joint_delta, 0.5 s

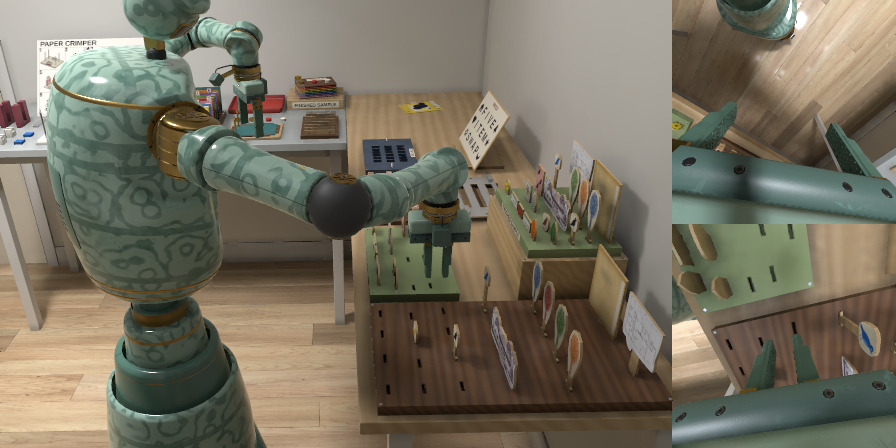R joints 88 66 -89 98 -125 98 -64, 481 -392 87, 0 0 -100, 91 -42 0, 22. L joints 113 61 -90 141 -113 113 -137, 320 222 220, 0 0 -100, 0 100 0, 110. Torso joints 307. Base. Camera -122 -1271 748, 36 81 -47, 91 -42 -2

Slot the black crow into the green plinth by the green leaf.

R473625501436546451332500 L500500500500500500500500 B500500500
